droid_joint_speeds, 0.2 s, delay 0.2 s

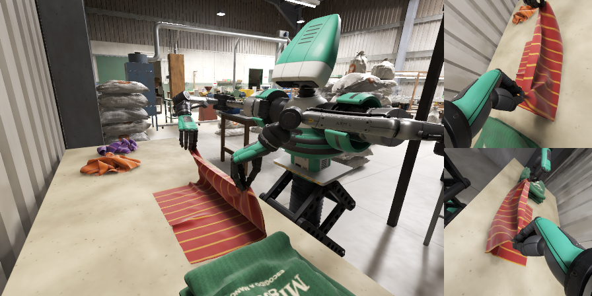R joints 105 72 -89 106 123 -73 -53, 452 -228 999, 0 0 -100, 10 99 0, 0, tips 15 45 124, 22 53 126, 3 48 125, -13 47 121, -28 49 109. L joints 118 72 -102 125 97 -55 3, 444 159 996, 0 0 -100, -64 77 0, 0, tips 15 -42 123, 22 -53 126, 4 -49 125, -13 -47 122, -28 -49 109. Torso joints 227. Base. Camera 771 614 1268, -46 -84 -29, -88 48 1

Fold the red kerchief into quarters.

[-0.09, -0.26, 0.02, -0.37, -0.01, -0.01, -0.13, 1.00, 0.000, 0.000, 0.000, 0.000, 0.000, 0.000, 0.000, 0.000, 0.000, 0.000, 0.000, 0.000, 0.000, 0.000, 0.000, -0.14, -0.20, 0.02, -0.34, 0.06, 0.08, -0.17, 1.00, 0.000, 0.000, 0.000, 0.000, 0.000, 0.000, 0.000, 0.000, 0.000, 0.000, 0.000, 0.000, 0.000, 0.000, 0.000, 0.000, 0.000, 0.000, 0.00]
